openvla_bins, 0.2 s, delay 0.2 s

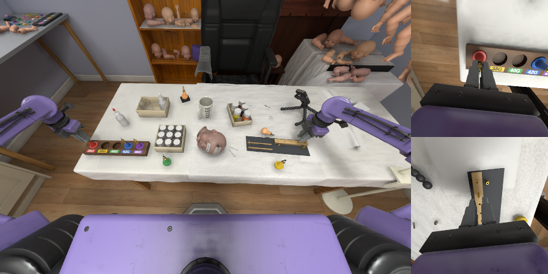R 482 2 683, 0 53 85, 0 85 -53, 14. L -579 8 657, 0 53 85, 99 9 -6, 10. Base. Head 0 58. Camera 650, 0 -53 -85

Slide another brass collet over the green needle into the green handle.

128 128 128 128 128 128 39 128 127 127 128 114 105 69 128 128 128 128 128
